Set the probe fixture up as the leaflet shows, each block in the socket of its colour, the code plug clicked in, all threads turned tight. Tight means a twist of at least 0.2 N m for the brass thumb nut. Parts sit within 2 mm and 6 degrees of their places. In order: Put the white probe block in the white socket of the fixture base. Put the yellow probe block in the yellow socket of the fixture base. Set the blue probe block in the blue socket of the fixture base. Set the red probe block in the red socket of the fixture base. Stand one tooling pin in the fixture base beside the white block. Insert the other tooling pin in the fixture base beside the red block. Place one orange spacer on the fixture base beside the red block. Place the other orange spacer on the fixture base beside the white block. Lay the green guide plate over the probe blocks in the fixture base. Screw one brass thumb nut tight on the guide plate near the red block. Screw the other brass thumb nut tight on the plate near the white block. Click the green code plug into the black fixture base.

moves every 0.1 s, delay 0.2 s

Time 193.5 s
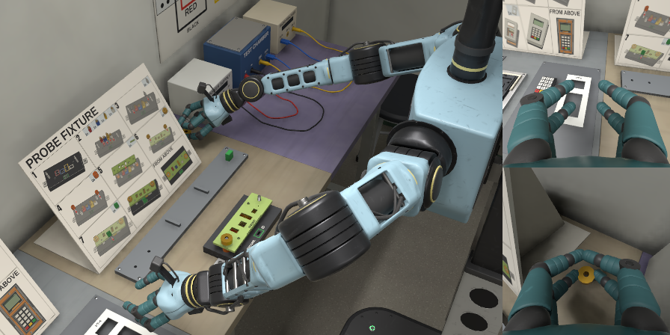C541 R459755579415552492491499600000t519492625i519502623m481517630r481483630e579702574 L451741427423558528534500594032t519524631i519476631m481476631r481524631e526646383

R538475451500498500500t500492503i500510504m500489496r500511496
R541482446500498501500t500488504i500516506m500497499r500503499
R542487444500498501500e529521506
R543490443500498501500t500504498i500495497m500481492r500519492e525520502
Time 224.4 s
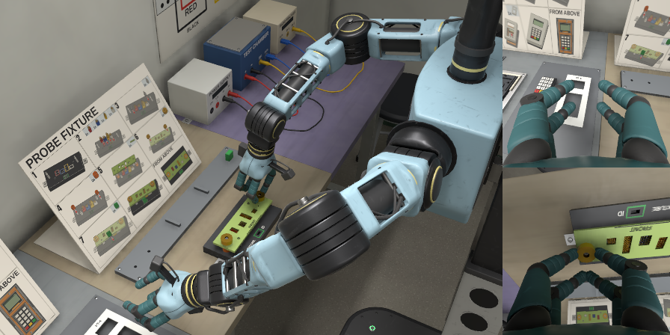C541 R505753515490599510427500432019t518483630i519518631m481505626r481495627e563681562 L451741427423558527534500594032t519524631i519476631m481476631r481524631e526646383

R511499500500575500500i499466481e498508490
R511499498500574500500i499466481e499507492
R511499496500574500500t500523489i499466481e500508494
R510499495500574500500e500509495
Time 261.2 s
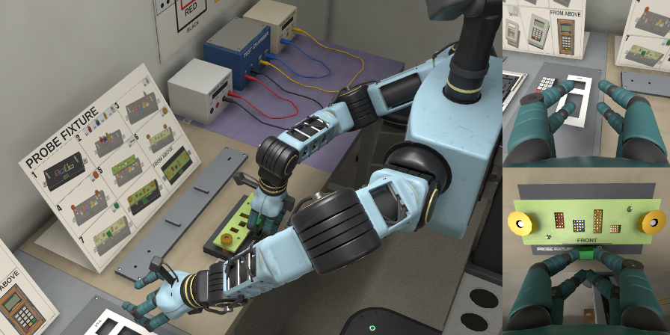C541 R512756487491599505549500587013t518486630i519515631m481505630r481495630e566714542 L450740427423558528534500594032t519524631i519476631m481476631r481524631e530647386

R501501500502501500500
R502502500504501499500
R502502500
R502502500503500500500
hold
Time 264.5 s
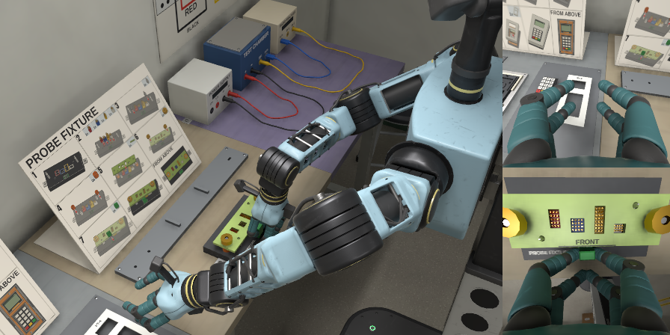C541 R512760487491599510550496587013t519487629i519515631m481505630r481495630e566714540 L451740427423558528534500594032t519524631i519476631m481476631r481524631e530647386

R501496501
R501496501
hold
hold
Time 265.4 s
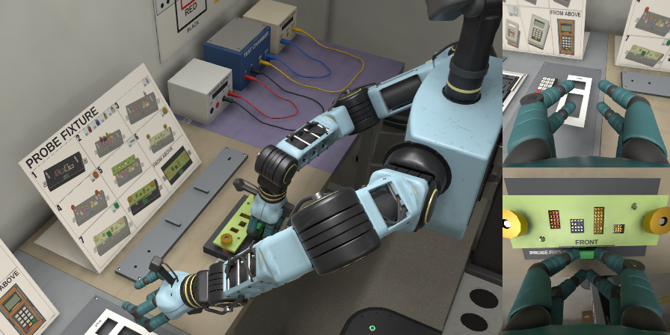C541 R512759487492599509550496587016t519485629i519517631m481506630r481494631e566714540 L450740427423558528534500594032t519524631i519476631m481476631r481524631e531647386

Rt500491501i500506500m500513500r500487500
Rt500495502i500502500r500488501
Rt500501501r500493500
Rt500503501m500503501
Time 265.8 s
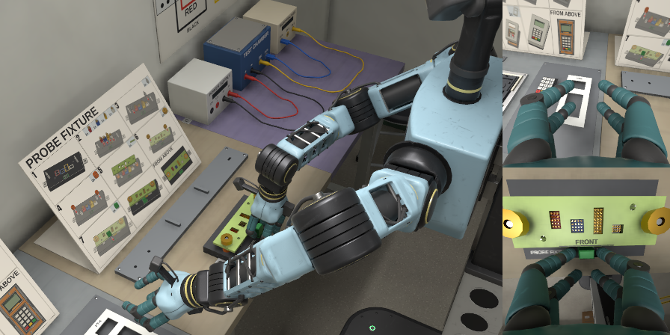C541 R512759487492599510550496587031t519476630i519523631m481518630r481482631e566714540 L450740427423558528534500594032t519524631i519476631m481476631r481524631e530647386

Rt500502500
hold
hold
R501491501t500488500i500511500m500512500r500488500
R502481502500499501500t500481500i500518500m500519500r500481500
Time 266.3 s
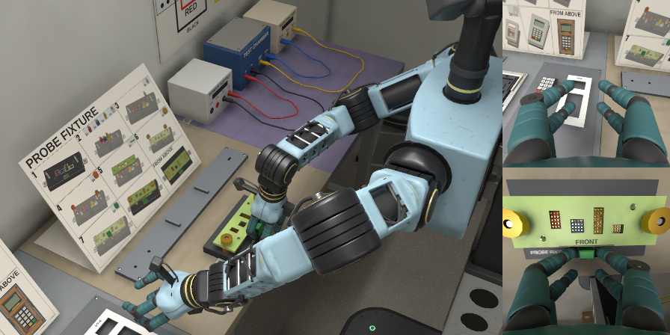C541 R512759487492599510550496587027t519479631i519522631m481521631r481479631e566714540 L450740427423558528534500594032t519524631i519476631m481476631r481524631e531647386

R503470505502496504500
R505463512503491508500e496489518
R508462526505486513500t500497500e499490535
R511466540506481516500
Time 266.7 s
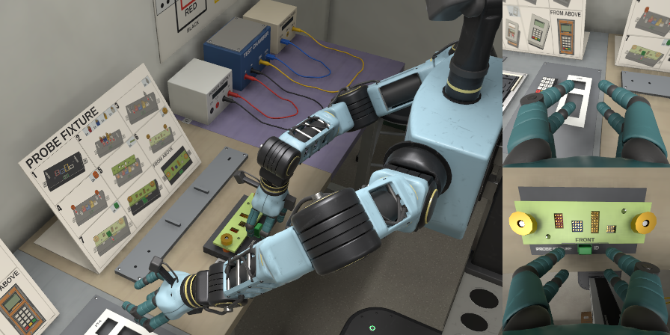C541 R512753488489599510548496588059t519461631i519537631m481537632r481463631e566713541 L450740427423558528534500594032t519524631i519476631m481476631r481524631e531647386

R513476552506478519500
R514486559506476521500
R514494561505476523500e541499578
R514498561503475523500e554497579
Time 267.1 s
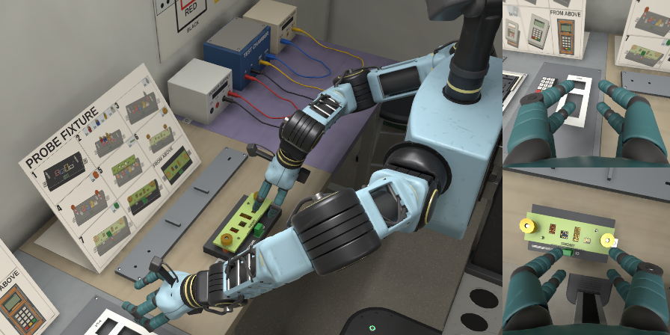C541 R514743501468594511529498596063t519460631i519539631m481540631r481460631e567711556 L450740427423558528534500594032t519524631i519476631m481476631r481524631e531647386

R514499560502475523500e568494578
R513500560500475523500e582491572
R513499561498475523500e594485564
R513499561497476522500e599478552
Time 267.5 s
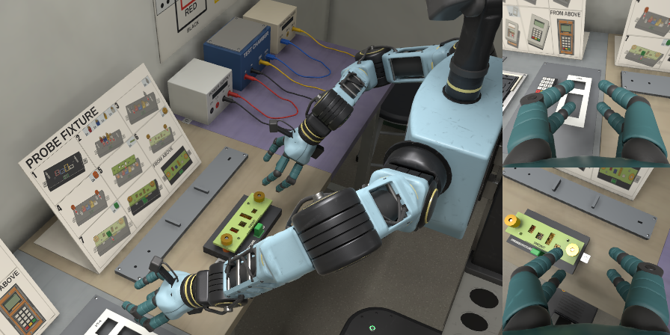C541 R517742520443582502502499600064t519460631i519540631m481540631r481460631e584711581 L450740427423558528534500594032t519524631i519476631m481476631r481524631e531647386

R512499559496479520500e593472538
R510498555496482517500
R509498547496486513500
R507498540497490510500
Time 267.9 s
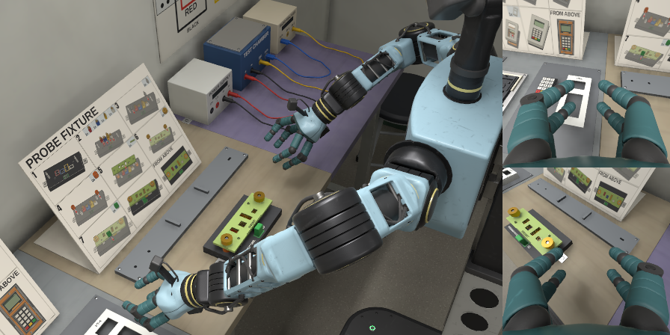C541 R521741539427566483477500597064t519460631i519540631m481540631r481460631e614705599 L451740427423558528534500594032t519524631i519476631m481476631r481524631e531647386

R504498527
hold
R501499505499499501500
R501499501
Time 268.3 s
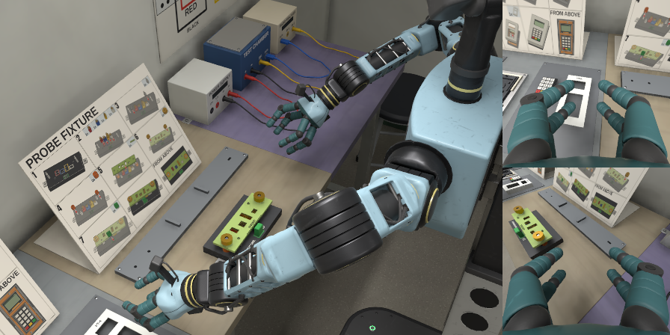C541 R523741551423558473466500594064t519460631i519540631m481540631r481460631e630697603 L451740427423558528534500594032t519524631i519476631m481476631r481524631e531647386

hold
hold
hold
hold
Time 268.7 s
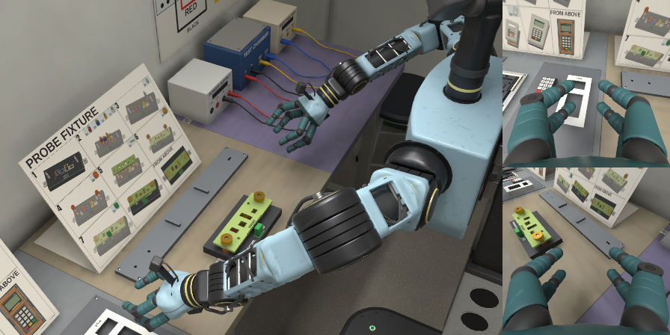C541 R523741551423558472466500594064t519460631i519540631m481540631r481460631e632696603 L451740427423558528534500594032t519524631i519476631m481476631r481524631e530647386

hold
hold
hold
hold
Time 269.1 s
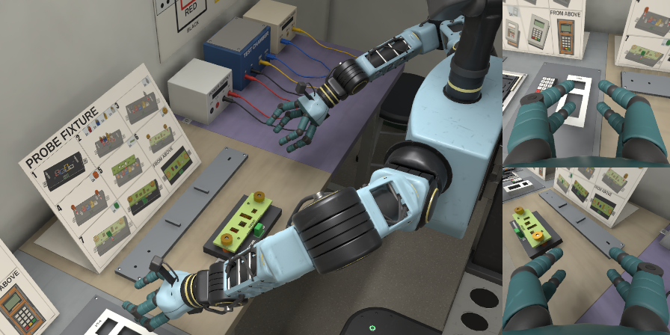C541 R523741551423558472466500594064t519460631i519540631m481540631r481460631e632696603 L451740427423558528534500594032t519524631i519476631m481476631r481524631e530647386

hold
hold
hold
hold
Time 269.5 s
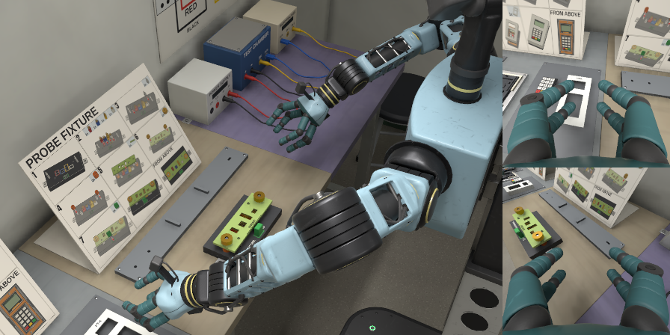C541 R523741551423558472466500594064t519460631i519540631m481540631r481460631e632696603 L451740427423558528534500594032t519524631i519476631m481476631r481524631e530647386

done
